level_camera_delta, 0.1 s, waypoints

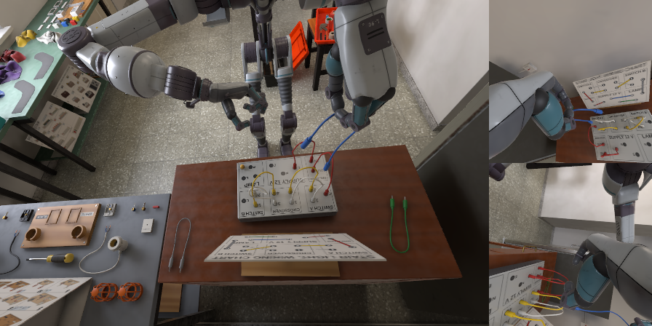R -47 553 468, 58 53 -61, 73 -1 69, 28, tips 24 25 133, 24 92 135, 9 54 93. L 121 331 275, -3 99 13, -35 -14 93, 0, tips 24 -49 134, 28 -65 136, 9 -56 79. Base. Camera 799, -14 86 49, 99 16 0

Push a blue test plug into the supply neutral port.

R490530470500502500501t501500500i500500500m500500500 L450530540503504502500t502484491i503516490m500500500 B500500500
